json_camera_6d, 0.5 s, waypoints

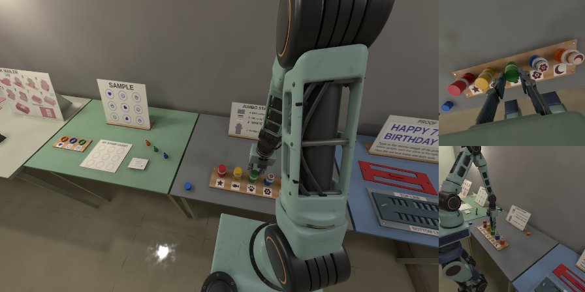R 172 123 741, 0 58 81, 98 15 -11, 34. Base. Camera 773, 0 -59 -81
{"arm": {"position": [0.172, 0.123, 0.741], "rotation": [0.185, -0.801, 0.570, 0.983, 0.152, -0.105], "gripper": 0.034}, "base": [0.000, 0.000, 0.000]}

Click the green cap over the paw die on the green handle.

{"arm": {"position": [0.171, 0.118, 0.735], "rotation": [0.184, -0.799, 0.572, 0.983, 0.150, -0.106], "gripper": 0.001}, "base": [0.000, 0.000, 0.000]}
